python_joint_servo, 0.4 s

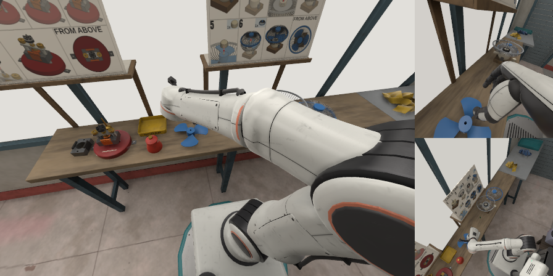R joints -29 -12 128 -70 75 117, 520 69 885, 42 9 -90, 21 -98 0, 44, tips 21 21 176, 21 112 178, 9 62 105, -14 57 94, -30 55 85. Torso joints 307. Base. Camera 16 144 1369, 63 -10 -77, -16 -99 0
arm.servo_j([-0.513, -0.214, 2.226, -1.222, 1.311, 2.046])
arm.gripper.move(0.044)
arm.move_thumb(0.021, 0.021, 0.176)
arm.move_index(0.021, 0.112, 0.178)
arm.move_middle(0.009, 0.062, 0.105)
arm.move_ring(-0.014, 0.057, 0.094)
arm.move_little(-0.030, 0.055, 0.085)
torso.move(0.307)
base.move(0.000, 0.000, 0.000)

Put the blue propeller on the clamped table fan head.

arm.servo_j([-0.665, -0.075, 2.187, -1.218, 1.359, 2.214])
arm.move_thumb(0.021, 0.022, 0.176)
arm.move_ring(-0.014, 0.057, 0.093)
